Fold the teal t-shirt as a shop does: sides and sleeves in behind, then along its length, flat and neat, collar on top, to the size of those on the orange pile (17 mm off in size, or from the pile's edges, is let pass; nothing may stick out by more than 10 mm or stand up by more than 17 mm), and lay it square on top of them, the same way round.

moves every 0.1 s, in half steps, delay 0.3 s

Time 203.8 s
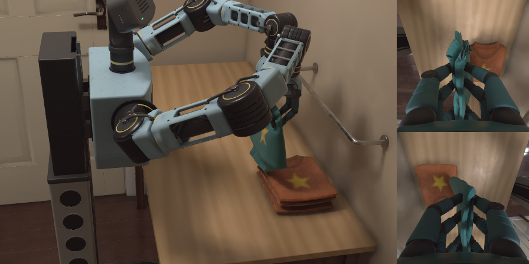C531 R562672552492600499402492481002t519496630i519514633m481515631r481497630e529630487 L556672579492600499598508519002t519504630i519485634m481486634r481506631e507627634

R539500481501500493500 L537502482501500493500
R537502482501500493500 L539502484501500493500
R537502485501500493500 L537504485501500493500
R533502487 L535504488501500493500
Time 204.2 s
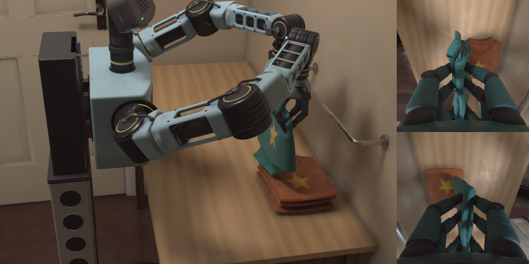C531 R569672548496600499402496481002t519496630i519514633m481515631r481497630e529631486 L563672575496600499598504519002t519504630i519485634m481486634r481506631e509629627

R531502490500500494500 L529504491
R524502492 L522502493
R517502496 L517502496501500496500
hold
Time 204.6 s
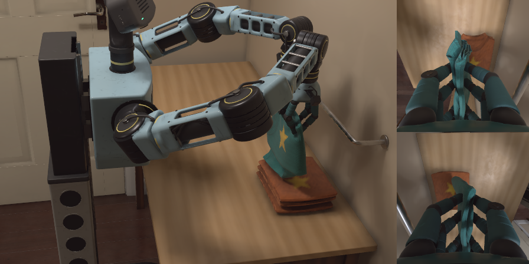C531 R574673546498600500402498480002t519496630i519514633m481515631r481497630e530632486 L569673573498600500598502519002t519504630i519485634m481486634r481506631e510631621

R503500500
L499500501
hold
hold
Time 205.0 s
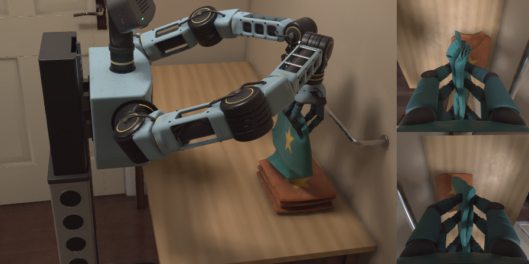C531 R576673546499600500402499480002t519496630i519514633m481515631r481497630e530632486 L571673573499600500598501519002t519504630i519485634m481486634r481506631e511632618

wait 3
R496498504 L496500504
hold
R496498504501500499500
hold
R497498500
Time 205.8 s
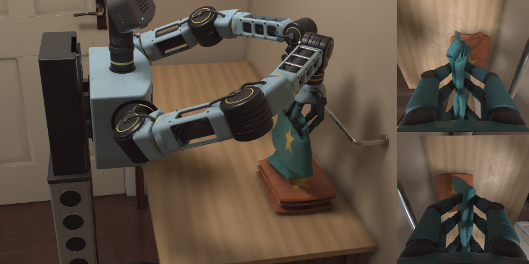C531 R576673546500600500402500481002t519496630i519514633m481515631r481497630e530632486 L571673573500600500598500519002t519504630i519485634m481486634r481506631e511632618

hold
hold
hold
hold
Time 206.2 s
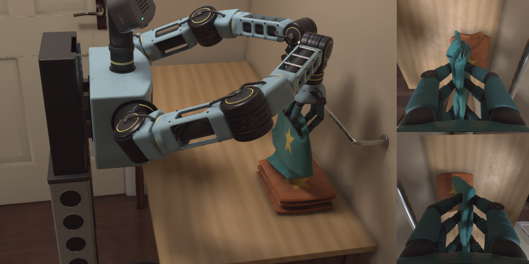C531 R576673546500600500402500481002t519496630i519514633m481515631r481497630e530632486 L571674573500600500598500519002t519504630i519485634m481486634r481506631e511632618

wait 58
R496500502 L496500502
R496504502499500501500 L495504503499498501500
R494510500 L495510503
R494514500499500504500 L492514503497498503500
R492518500499500504500 L490518502497500503500
R489522498500502506500 L487520502498500506500
R486524498499502507500 L486522501
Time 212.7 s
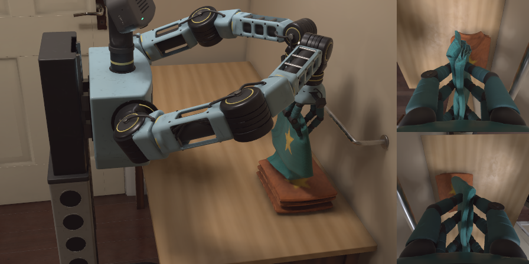C531 R576674546499600500402499480002t519496630i519514633m481515631r481497630e530633486 L571674573499600500598501519002t519504630i519485634m481486634r481506631e511633619

R483524498499502507500 L484522500499500507500
R480522498498502509500 L482522500499502507500
R477522499498502509500 L482522500498504509500
R477520499498504509500 L480522498498504509500
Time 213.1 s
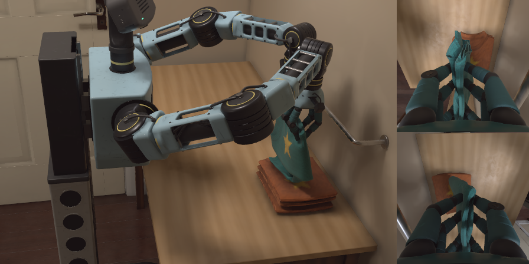C531 R575678546496600499402496481002t519496630i519514633m481515631r481497630e531634485 L569678573497600499598504519002t519504630i519485634m481486634r481506631e511634621

R476520497499504507500 L480522498498504509500
R476520497499504507500e500502494 L480520498498504509500
R476520497499504507500 L477520499499504510500
R476518497498504509500 L477520499
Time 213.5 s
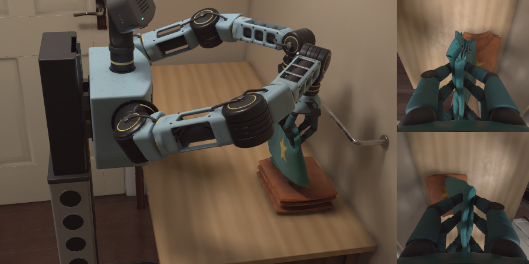C531 R572682545492600498402491483002t519496630i519514633m481515631r481497630e531635484 L567681572492600498598508518002t519504630i519485634m481486634r481506631e512635622

R476520497498504509500 L479520500499504507500
R476520497499504510500 L480520498499504507500
R476520497 L480520498498504509500
R477520496499502507500 L480520498498502509500
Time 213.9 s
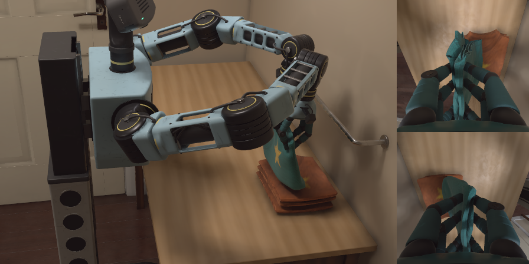C531 R568685544488599498402488485002t519496630i519514633m481515631r481497630e531636483 L564685572488599498598513516002t519504630i519485634m481486634r481506631e513637623

R477518496499502507500 L479520497499502507500
R479516497499502507500 L480518498499502507500
R480514498499502507500 L482516500500502506500
R484512500 L486512501500502506500
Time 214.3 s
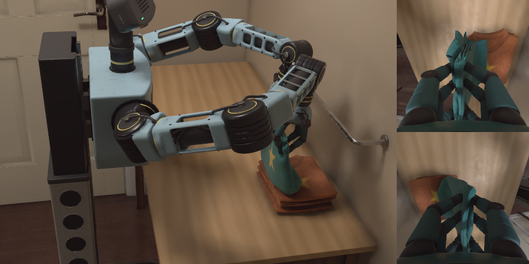C531 R564689544483599498402483487002t519496630i519514633m481515631r481497630e531637481 L561689571483598497597517514002t519504630i519485634m481486634r481506631e513638624

R487508499499502504500 L489508501
hold
R494502500
hold
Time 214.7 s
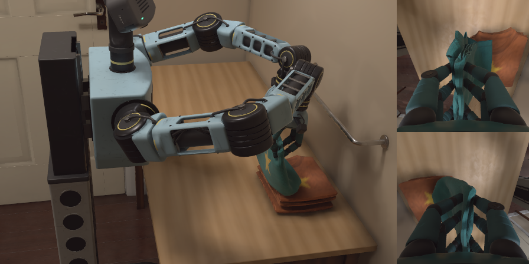C531 R562691543480598498403480487002t519496630i519514633m481515631r481497630e531638480 L559691571480598497597520513002t519504630i519485634m481486634r481506631e514639625

hold
L497500503
hold
hold
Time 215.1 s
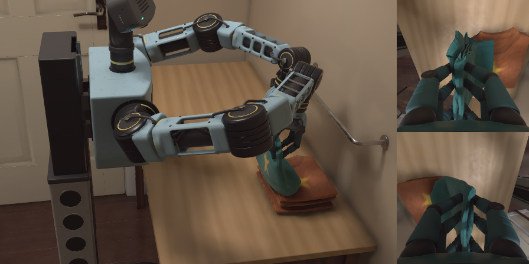C531 R562691543479598497403479488002t519496630i519514633m481515631r481497630e531638480 L559691571480598497597521513002t519504630i519485634m481486634r481506631e514639625

R494498500 L496500502500502500500
R492498500500502500500 L493498502
R487498499500504500500 L490498499500506500500
R484498500500506500500 L487498499500506500500
R480498498500508500500 L487500499500508500500
R480498498500508500500 L486500501500508500500
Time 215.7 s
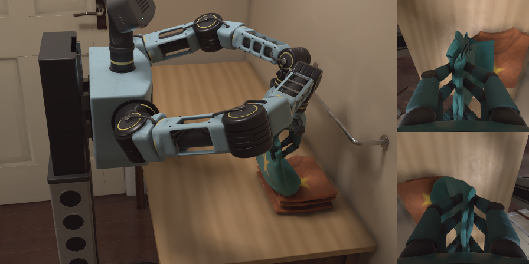C531 R561691543479598498403479489002t519496630i519514633m481515631r481497630e531638480 L558691570480598498597521512002t519504630i519485634m481486634r481506631e514639625

R480498498500508500500 L486498501499508501500
R480498498500508500500 L484498500499508501500
R480498498500508500500 L484498500500508500500
R479498497500508500500 L486500498500508500500
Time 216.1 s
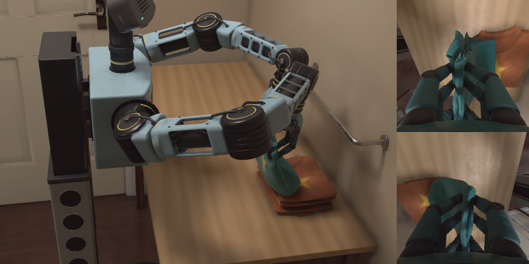C531 R558691543479598499402479493002t519496630i519514633m481515631r481497630e530638478 L556691570479598498598521508002t519504630i519485634m481486634r481506631e514639626

R479498497500508500500 L486500498500508500500
R480498498500508500500 L486500498500508500500
R483500498 L487498499500508500500
R486500501499504501500
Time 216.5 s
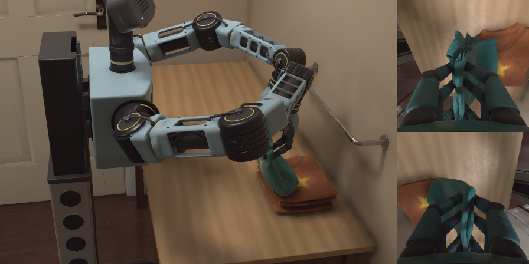C531 R555691542480598500402480497002t518496630i519514633m481515631r481497630e529638476 L555691570479598499598521504002t519504630i519485634m481486634r481506631e513639626

R490498499 L493498502
hold
hold
hold
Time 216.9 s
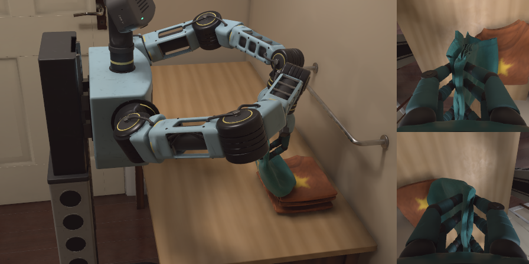C531 R553691542479598500402479499002t518496630i519514633m481515631r481497630e528638475 L553691569479598500598521500002t519504630i519485634m481486634r481506631e513638627

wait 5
R499498501 L497498503
R500496503501498499500 L497496503500498500500
R504492504501496499500 L499492504499496499500
R507490504500494497500 L499490504500494497500
R507488504500494497500 L499490504500494497500
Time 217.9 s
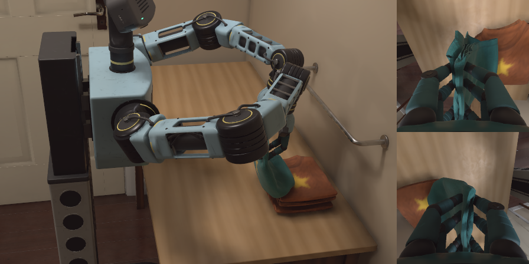C531 R553691542479598500402479499002t518496630i519514633m481515631r481497630e528638475 L553691569479598500598521501002t519504630i519485634m481486634r481506631e513638627

R507488504500494497500 L500488503500494497500
R507488504500492497500 L500488503500492497500
R507490504500492497500 L502488504500492497500
R507490504500494497500 L499490504500494497500
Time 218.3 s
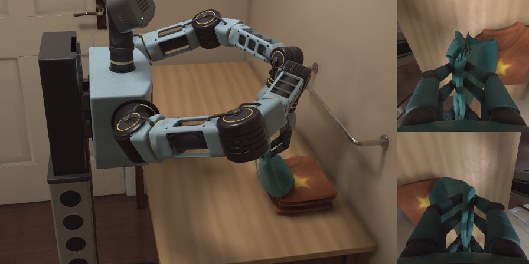C531 R555690542480598499402480496002t518496630i519514633m481515631r481497630e528638476 L554690570481598499598520504002t519504630i519485634m481486634r481506631e513637627

R506492502500496497500 L499492504500496497500
R501494501500498497500
hold
hold
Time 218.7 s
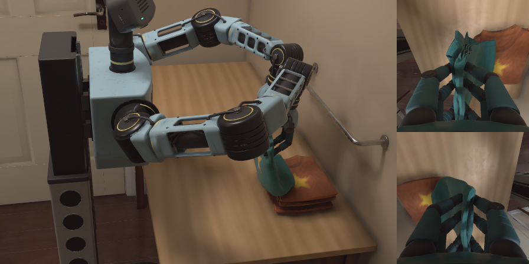C531 R556688543482598499402482492002t518496630i519514633m481515631r481497630e529637477 L554688570482598498598518507002t519504630i519485634m481486634r481506631e512636628

R499498501
hold
hold
hold
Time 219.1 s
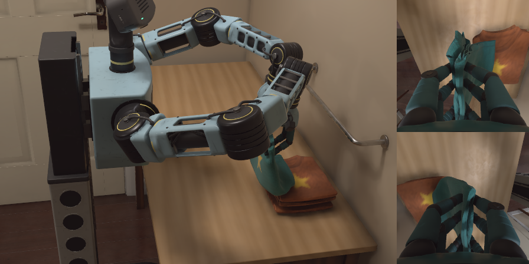C531 R557688543483598499402482492002t518496630i519514633m481515631r481497630e529637477 L554688570483598498598518508002t519504630i519485634m481486634r481506631e512636628

hold
hold
hold
hold
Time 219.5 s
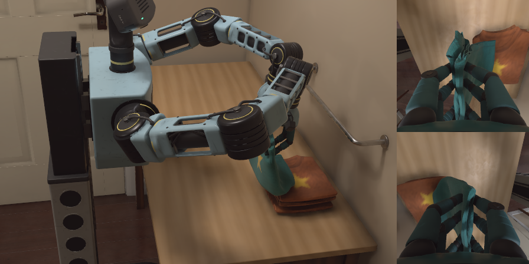C531 R557688543483598499402482492002t518496630i519514633m481515631r481497630e529637477 L554688570483598498598518508002t519504630i519485634m481486634r481506631e512636628

hold
hold
hold
hold
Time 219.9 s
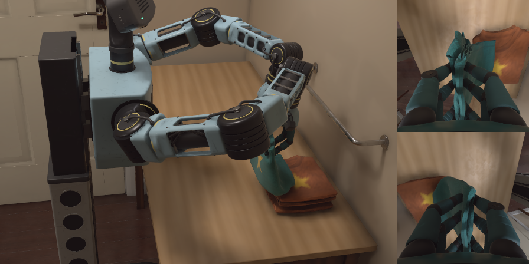C531 R557688543483598499402482492002t518496630i519514633m481515631r481497630e529637477 L554688570483598498598518508002t519504630i519485634m481486634r481506631e512636628

hold
hold
hold
hold
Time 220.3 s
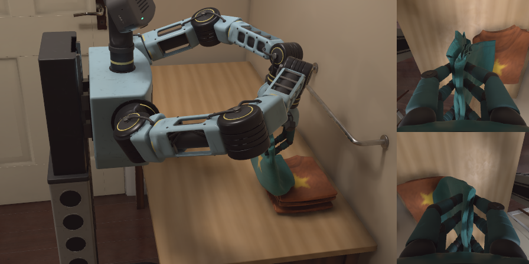C531 R557688543483598499402482492002t518496630i519514633m481515631r481497630e529637477 L554688570483598498598518508002t519504630i519485634m481486634r481506631e512636628

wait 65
R497502500 L499500501
R497504500 L500504503
R500510500 L501508501501502499500
R501512501501502499500 L504510501
R503516503501504499500 L506512502501504499500
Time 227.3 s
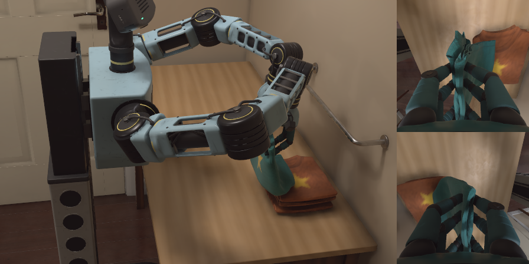C531 R557688543483598499402483492002t518496630i519514633m481515631r481497630e529637477 L554688570483598498598518508002t519504630i519485634m481486634r481506631e512636628

R504518501500506500500 L510514504500504500500
R509522502500508500500 L513516503500506500500
R513522503500510500500 L517516505500508500500
R516522506 L519516506500508500500
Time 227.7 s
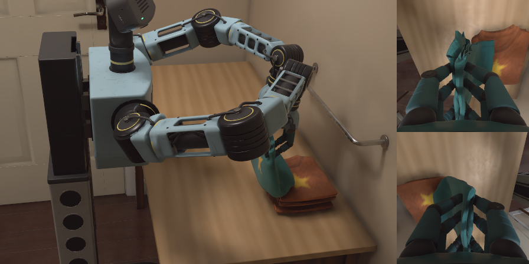C531 R557690543483599499402483493002t518496630i519514633m481515631r481497630e529638476 L555690570483599499598517507002t519504630i519485634m481486634r481506631e513637627

R519520506499506499500 L520514507
R520520507500502497500 L520514507501504499500
R522518506 L523514507500502497500
R523516507500498494500 L522514506501500496500
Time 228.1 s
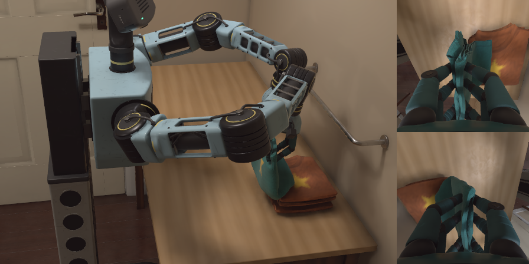C531 R560694543483598500402483497002t518496630i519514633m481515631r481497630e530640477 L558693570483598500598517503002t519504630i519485634m481486634r481506631e514640625

R524514506500498492500 L522514506500498494500
R526512507500498492500 L522514509501498493500
R526512507500496492500e505498515 L522514509500498492500
R526512507500496492500 L520514507500496492500
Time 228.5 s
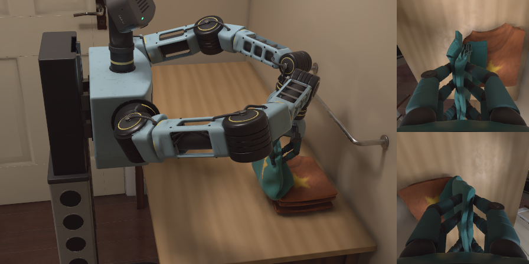C531 R564697544484599500401484497002t518496630i519514633m481515631r481497630e531641479 L562695571484599500599516502002t519504630i519485634m481486634r481506631e514642623

R526512507501496490500 L520514507500496492500
R524512506501496490500 L520514507500496492500
R524512506501496490500 L520514507501496490500
R524512506500494492500 L520514507501494490500
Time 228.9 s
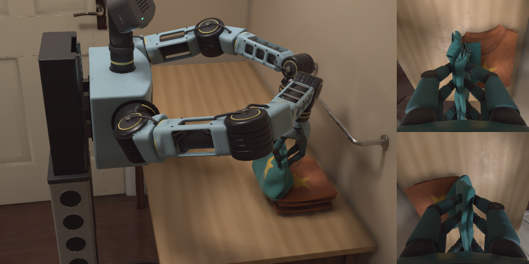C531 R568699545488599499401488495002t518496630i519514633m481515631r481497630e532641481 L566697572487599500599513504002t519504630i519485634m481486634r481506631e515643622

R524512506500494492500 L519514506501494490500
R526512507502494491500 L520516507501494490500
R524512506501494490500 L519516506501494490500
R524512506501494490500 L519516506501494490500
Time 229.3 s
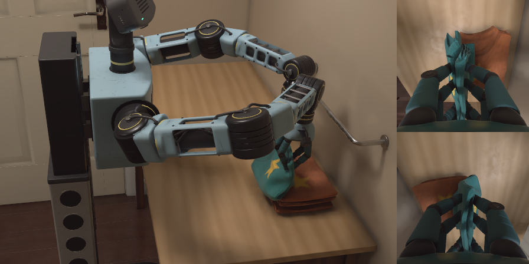C531 R572701545493600499401493493002t518496630i519514633m481515631r481497630e533641483 L570700573492600500599508507002t519504630i519485634m481486634r481506631e515644622

R523512507501494490500 L519514506501492490500
R522512506501492490500 L517514507501492490500
R519510506 L516512506500492492500
R517508505501494493500 L512510505500494492500
